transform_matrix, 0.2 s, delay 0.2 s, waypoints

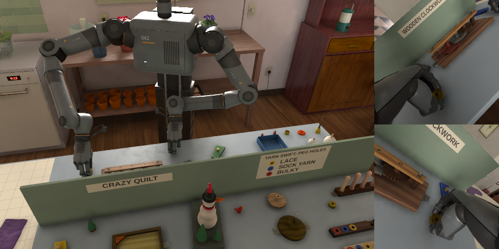R 493 -251 19, 1 0 -100, 97 23 1, 22, tips 15 27 123, 25 65 124, 6 67 124, -14 43 57. L 279 77 21, 0 -1 -100, -97 -24 0, 23, tips 17 -26 123, 25 -65 124, 6 -65 124, -14 -42 56. Base. Camera 1245 339 913, -79 -15 -60, -20 98 1
right matrix: -0.228 0.974 0.005 0.493 0.974 0.228 0.004 -0.251 0.002 0.006 -1.000 0.019; gripper: 0.022; thumb: 0.015 0.027 0.123; index: 0.025 0.065 0.124; middle: 0.006 0.067 0.124; ring: -0.014 0.043 0.057
left matrix: 0.238 -0.971 0.001 0.279 -0.971 -0.238 -0.007 0.077 0.007 0.001 -1.000 0.021; gripper: 0.023; thumb: 0.017 -0.026 0.123; index: 0.025 -0.065 0.124; middle: 0.006 -0.065 0.124; ring: -0.014 -0.042 0.056
base: 0.000 0.000 0.000

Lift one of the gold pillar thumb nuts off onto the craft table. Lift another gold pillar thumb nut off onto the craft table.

right matrix: -0.228 0.974 0.003 0.494 0.974 0.228 0.002 -0.251 0.001 0.003 -1.000 0.017; gripper: 0.009; thumb: 0.017 0.042 0.119; index: 0.025 0.058 0.123; middle: 0.006 0.060 0.122; ring: -0.013 0.043 0.057
left matrix: 0.247 -0.969 -0.003 0.281 -0.969 -0.246 -0.006 0.076 0.005 0.004 -1.000 0.017; gripper: 0.008; thumb: 0.018 -0.040 0.119; index: 0.024 -0.058 0.122; middle: 0.006 -0.058 0.122; ring: -0.013 -0.042 0.057
